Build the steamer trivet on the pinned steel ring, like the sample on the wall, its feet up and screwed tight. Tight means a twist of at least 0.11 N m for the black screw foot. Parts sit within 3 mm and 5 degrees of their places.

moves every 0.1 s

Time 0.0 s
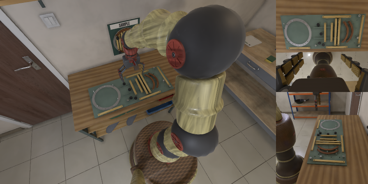C560 R493659371500600499591500541132e529536289

R501499499500500500460
R502503502500500500460
R504510507501500500460
R507520514
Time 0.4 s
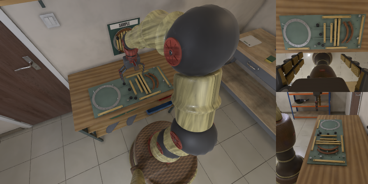C560 R494662373501600500591500541129e528536291

R509530520501501501500
R511536524500501501460
R512539525501501500460
R512540525501500500460
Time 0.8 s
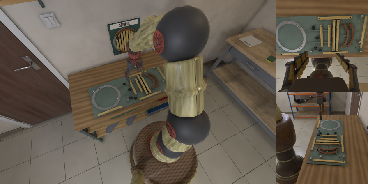C560 R498679383500600499592500539096e525542304

R512540525501500500460
R512540526501501500460
R511541526501501500460
R511541526502501500460
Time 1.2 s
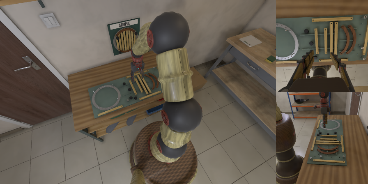C560 R502696394500600499592500538059e523552321

R511541525502501500460
R510540520
R506539514
R503533507
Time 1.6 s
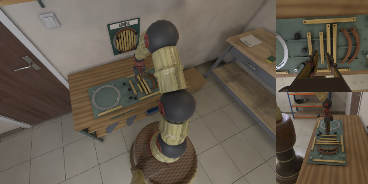C560 R505714401500600499593500538024e522564334

R502524502
R501512499
hold
hold
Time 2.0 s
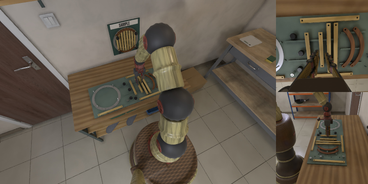C560 R506719402500600500593500538023e522568338

hold
hold
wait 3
R501497498
hold
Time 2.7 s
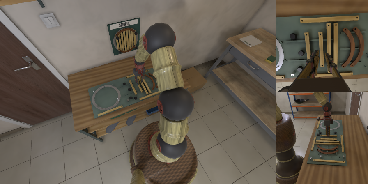C560 R506719402500600500593500538023e522567338

hold
hold
R500499500
hold
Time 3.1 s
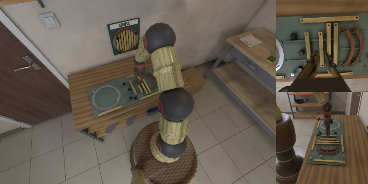C560 R506719402500600500593500538023e522567338

hold
hold
R499507500
R497516501
R498522500
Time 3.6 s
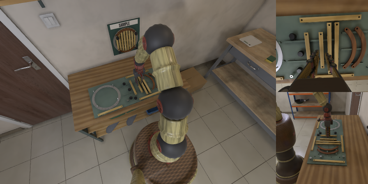C560 R505723402500600500593500538023e521570340

R499520501
R501515499
R501509499
hold
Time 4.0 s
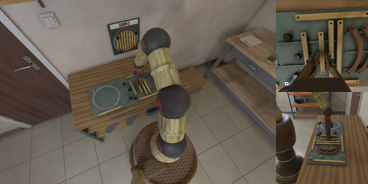C560 R505730402500600500593500538023e520575343

R500500499
hold
hold
R500498500500500500486
hold
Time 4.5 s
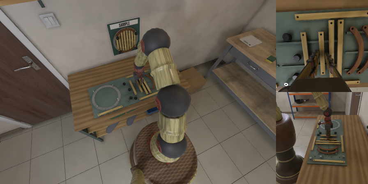C560 R505730402500600500593500538023e520575343

R501498499
hold
hold
hold
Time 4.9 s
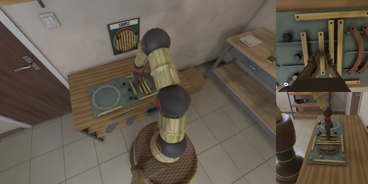C560 R505730402500600500593500538018e520575343

hold
hold
hold
hold
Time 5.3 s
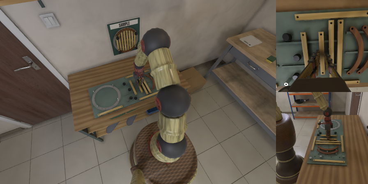C560 R505730402500600500593500538017e520575343

R500489499
R499478499
R492466496
R483463491
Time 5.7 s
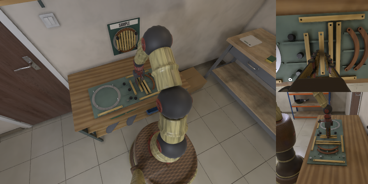C560 R504723401500600500593500538017e520570339

R469471486
R457485482
R451495480
R450498479499500501500
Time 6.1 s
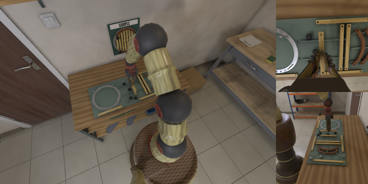C560 R487715396501600501593499538017e512565332

R451499478
R451498478
R451498479
R451499479
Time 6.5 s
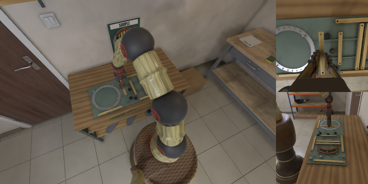C560 R466715387501600500593499538017e501566328

R452499480
R452498480
R452498479
R451498479
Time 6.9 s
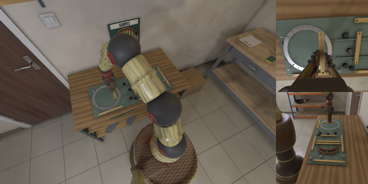C560 R446715378501600500593499538017e491568323

R452498479
R452498479
R452498479
R452499479
